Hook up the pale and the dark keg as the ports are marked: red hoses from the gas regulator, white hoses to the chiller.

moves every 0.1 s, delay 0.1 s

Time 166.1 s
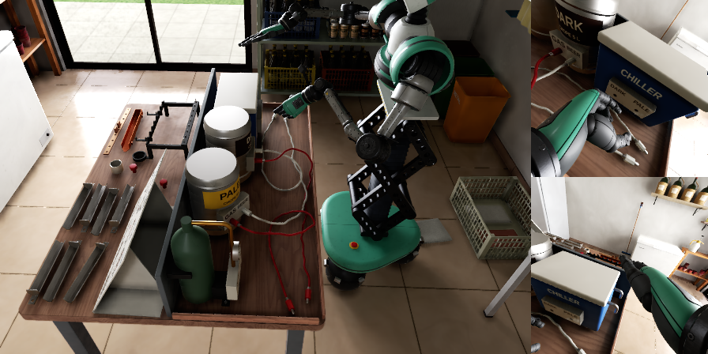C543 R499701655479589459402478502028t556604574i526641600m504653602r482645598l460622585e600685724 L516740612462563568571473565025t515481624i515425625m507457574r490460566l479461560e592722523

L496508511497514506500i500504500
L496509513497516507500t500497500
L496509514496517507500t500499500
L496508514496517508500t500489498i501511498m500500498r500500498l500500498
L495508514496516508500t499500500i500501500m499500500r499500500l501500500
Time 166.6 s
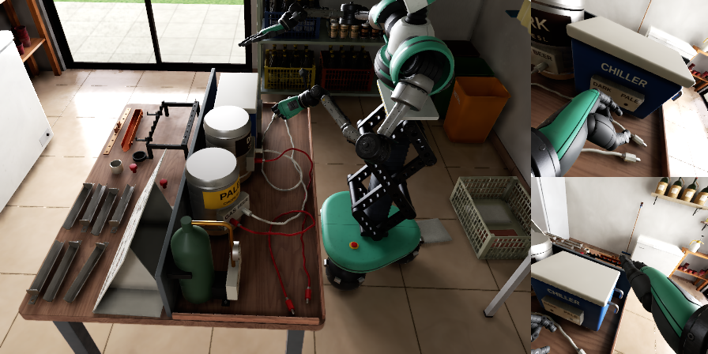C543 R499701655479589459402478502028t556604574i526641600m504653602r482645598l460622585e600685724 L514744618473563573588485545018t516476624i515430625m507457574r490460566l479461560e591720521

L495510513496516507500t500490498i501510498m500500499r500500499l500500499e490491497
L495509514496517507500t500504501i499495501m500500502r500500501l500500501
L496509514496517507500t500503501m500500501
L496509514496517508500
L496509514496517508500
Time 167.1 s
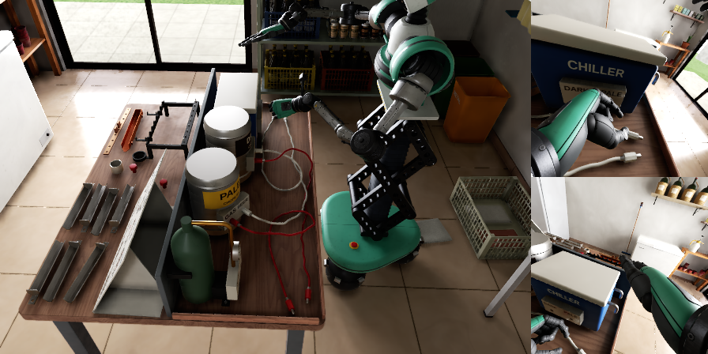C543 R499701655479589459402478502028t556604574i526641600m504653602r482645598l460622585e600685724 L512749625487566574598500517012t515473624i516433625m506457574r490460566l478461559e586716520

L496509514496517507500
L496510514496516507500
L496517511497513506500
L497524508498510504500
L499523504499505502500
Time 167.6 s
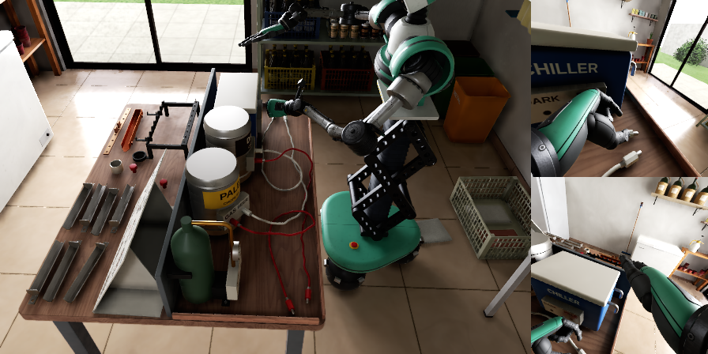C543 R499701655479589459402478502028t556604574i526641600m504653602r482645598l460622585e600685724 L510755632499569572598514488016t515475624i515431625m506457574r490460566l478461559e578711524

L500516501
L501509500
L500504500
hold
hold
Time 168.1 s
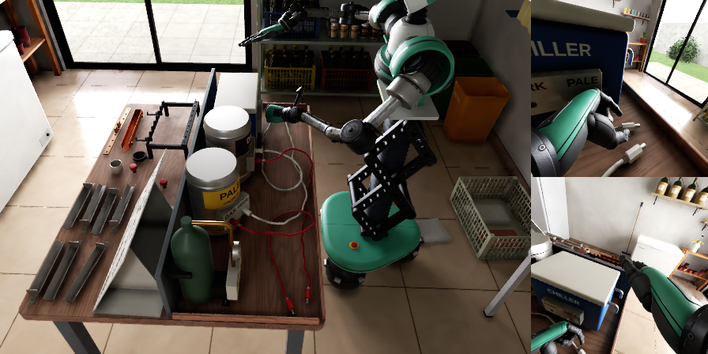C543 R499701655479589459402478502028t556604574i526641600m504653602r482645598l460622585e600685724 L510763633501570572597516484016t515475624i515431625m506457574r490460566l478461559e578712527

hold
L500505505t500498500
L500511509500500501500t500493499i500505499m500500499r500500499l501500499
L501514510t500498500i500501500m500499500r500500501l501500500
L501513507t500496499i500504499r499500500
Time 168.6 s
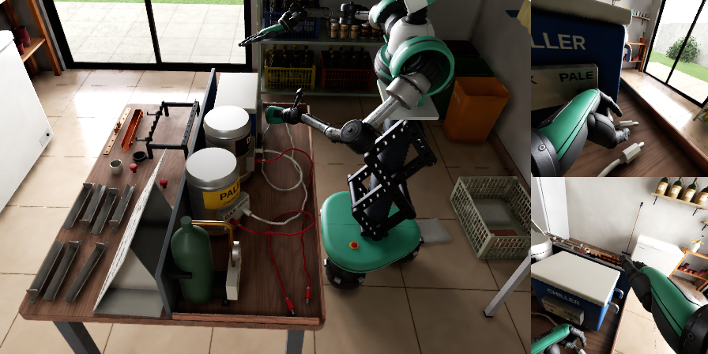C543 R499701655479589459402478502028t556604574i526641600m504653602r482645598l460622585e600685724 L510766636500570572597516484011t515471624i515433625m506457574r490460565l479461559e578714529

L501508504t501491498i501509498m500500498r500500498l500499498
Lt500499500i500500501m500500501r500499500l500500501
Lt500496500i500503500m500500499r500500499l500500499
Lt499507501i499496501m500500502r500500502l500500501
Lm500500501
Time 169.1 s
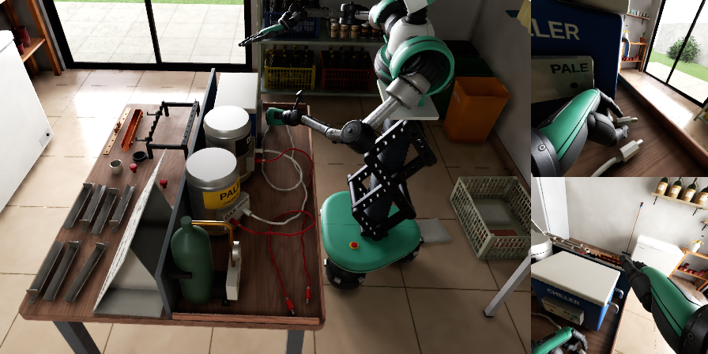C543 R499701655479589459402478502028t556604574i526641600m504653602r482645598l460622585e600685724 L510769637500570572597516484006t515467624i516436625m506456573r490460565l479461559e580716532

L500501500500500499500t500499501i500498501r500500501l500500501
L500501500499500496500
L500502500499500494500e487487499
L499502500499500494500t499495500
L499502500499500495500t499495500
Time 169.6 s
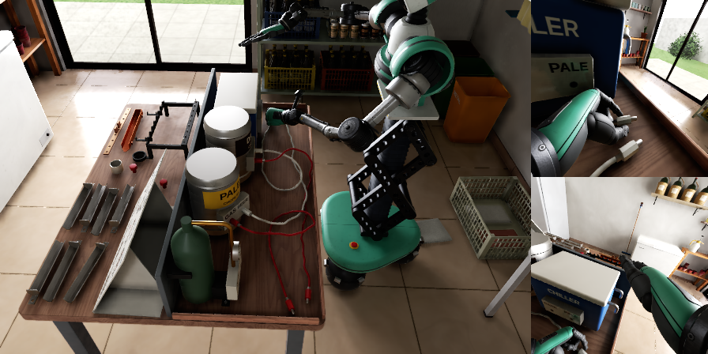C543 R500701655479589459402478502028t556604574i526641600m504653602r482645598l460622585e600685724 L510769637504570571598511484007t516467625i515433626m506456574r490460566l478461560e577713532

Lt499495500
L500500500t499495499
L501496499500500501500t500489496i501513496m500500499r500500499l500500499
L501489500501500503500t502477490i504526491m500500497r500500497l500500497
L501482500502500505500t503473487i505531487l501500497
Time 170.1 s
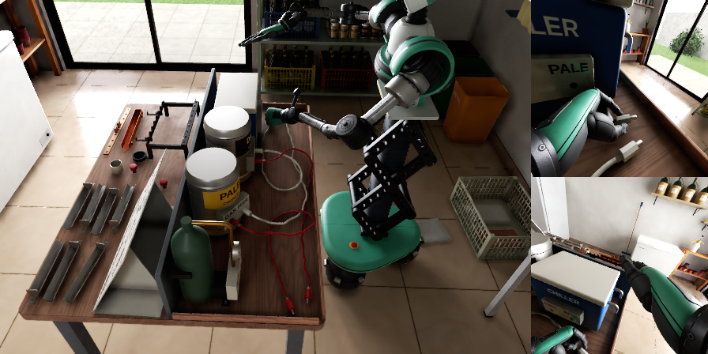C543 R499701655479589459402478502028t556604574i526641600m504653602r482645598l460622585e600685724 L510768637505571570598508484003t515463624i515434626m506456574r490460566l479461559e575711531

L500479500501500505500t502481493i503522493m500500497r500500497
L501483500501500505500t501485495i501518495m500500497r500500497l501499498
L501488500m500500497l501499498
L500495500t502484494m500500497r500500497l500500498
L499498500500500501500m500500497r500500497l500500498
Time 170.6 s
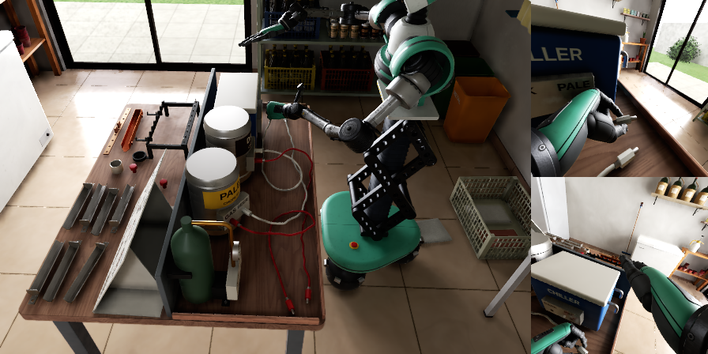C543 R499701655479589459402478502028t556604574i526641600m504653602r482645598l460622585e600685724 L510760637500570572597516484003t515464625i515436626m507456569r490460561l479460555e577712529

hold
Lm500500497r500499497l500499498
R500500499500499500500 L501497500t502485495i503515495m500500497l500499498
R499501498501497500500 L501491500t501487495i502514495
R498502496503495501500 L500485498500497499500t501487496i502513496m500499498r500499499l500499499
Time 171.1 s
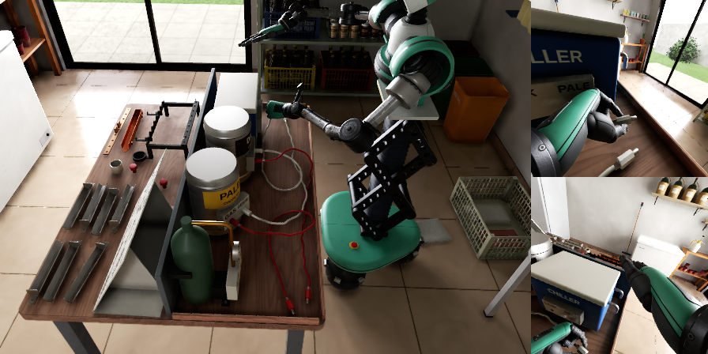C543 R499702654480589459402478501028t556604574i526641600m504653602r482645598l460622585e600685724 L510760637500570571597516484003t515464625i515436626m507456565r490459558l478459552e577712528

R496503494504492502500 L501484494501492496500t501488496i501512497l500499499
R494505491505489502500 L502487491502488495500i502511497m500499499r500499499e510507495
R494506489507486502500 L502492489503485494500r499499499e514512497
R493507488508484502500 L501496488503482493500t502488496i502511497e516515500
R492507487508484502500 L502499487503481493500r499499499
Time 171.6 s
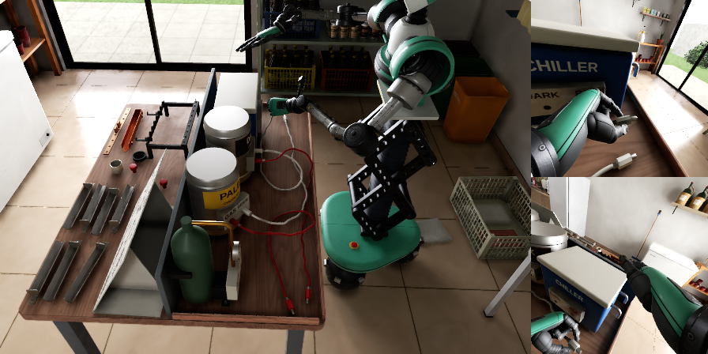C543 R497704651485592464405477480028t556604574i526641600m504653602r482645598l460622585e595686721 L511753633492568573600509503004t515464625i515436626m507455563r490458556l478458551e581714526

R492507487508484503500 L502498487503482493500t502485495i502514496
R493507487508484503500 L502498487503482493500t502483494i502516495
R493507488508484502500 L502498488502482493500t502484494i502515495
R492507488508484502500 L503498488502482493500
R492508487508483503500 L502498488503482493500t503482493i503518494e506507508
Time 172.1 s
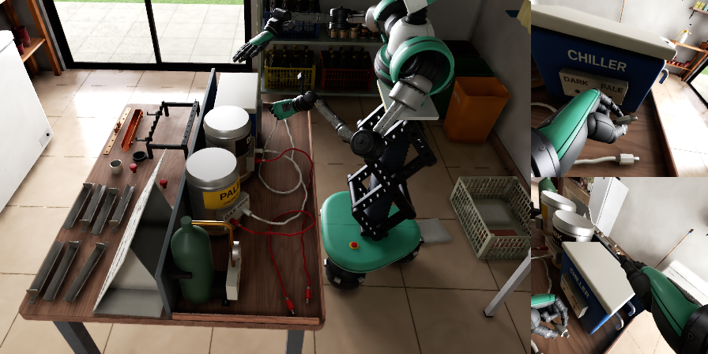C543 R493708644492596474416479450028t556604574i526641600m504653602r482645598l460622585e587687714 L511753626477567570593495535003t514464624i515436626m507455563r489457556l478458551e588722528

R493508487508483503500 L502498488503482493500t503480492i503520493
R493507487508484503500 L501498488502482493500t503480493i503519494
R493507487508484503500 L502499488502482492500t503484495i502515495
R492508487508485502500 L502499488503482492500t503482493i502517494
R491510485507487502500 L502498488503482493500t503484495i502515495
